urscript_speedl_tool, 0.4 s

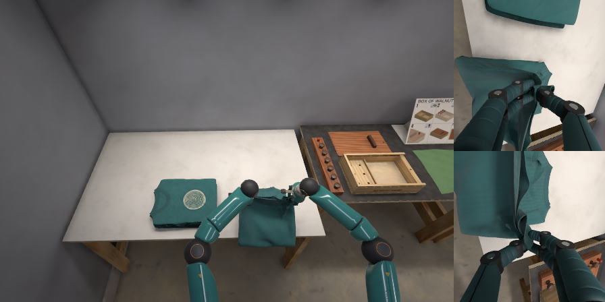R 313 1002 567, -2 94 35, -1 -35 94, 0, tips 0 -7 145, 12 6 147, -12 4 147. L 86 1009 560, 0 94 34, -1 -34 94, 0, tips 0 13 144, 12 0 146, -12 0 146. Base. Camera 1201, 0 76 65, 100 1 0

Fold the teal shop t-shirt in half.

speedl(in_tool([0.000, 0.037, 0.113, -0.16, 0.01, 0.00]), a=5) # right
rq_move(255) # right
set_thumb([0.000, 0.000, 0.000]) # right
set_index([0.000, 0.000, 0.000]) # right
set_middle([0.000, 0.000, 0.000]) # right
speedl(in_tool([0.001, 0.038, 0.114, -0.16, 0.00, 0.00]), a=5) # left
rq_move(255) # left
set_thumb([0.000, 0.000, 0.000]) # left
set_index([0.000, 0.000, 0.000]) # left
set_middle([0.000, 0.000, 0.000]) # left
set_base([0.000, 0.000, 0.000])
